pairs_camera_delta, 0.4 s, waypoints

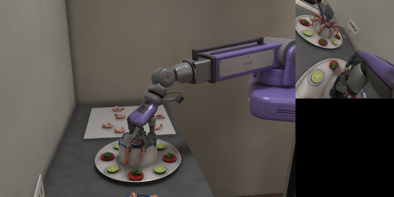R -14 148 918, 1 95 32, -71 23 -66, 10, tips 18 28 104, 17 68 105, 6 36 87, -9 31 78, -18 32 71. Base. Camera 532, -1 -95 -31

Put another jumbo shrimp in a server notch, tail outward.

position x=+2 y=-2 z=-9 rotation rx=+1.6 ry=-29.8 rz=-9.7 grip=+1 thumb thumb_x=+0 thumb_y=+0 thumb_z=+0 index index_x=+0 index_y=+0 index_z=+0 middle middle_x=+0 middle_y=-1 middle_z=-1 ring ring_x=+0 ring_y=+0 ring_z=+0 little little_x=+0 little_y=+0 little_z=+1
